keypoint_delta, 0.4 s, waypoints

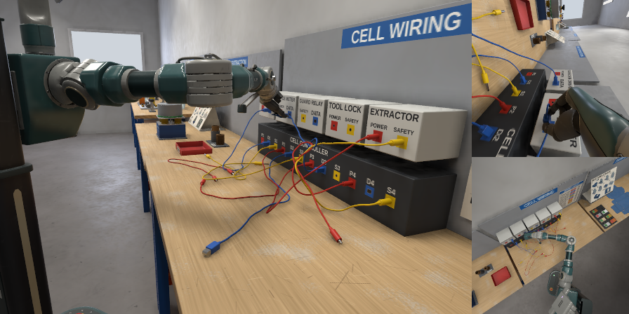R 164 131 1110, 69 64 34, -33 -14 93, 4, tips 14 33 125, 17 58 127, 7 45 62, -10 43 56, -22 42 51. Base. Camera 339, 0 25 97, 100 -1 0

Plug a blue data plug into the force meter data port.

R506499501499499504502501495t504527490i503474488m500500500r500500500l501499500 B500500500
